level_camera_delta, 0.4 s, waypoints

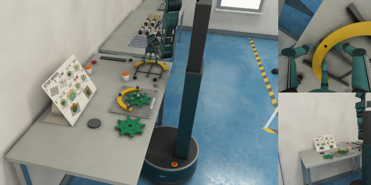R 118 1029 2007, 0 100 -1, -6 0 -100, 74, tips 0 -45 152, 39 23 152, -40 23 152. Base. Camera 1053, 1 56 83, 100 -2 0

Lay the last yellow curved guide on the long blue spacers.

R500503500501500500496t500510500i500500500m500500500 B500500500
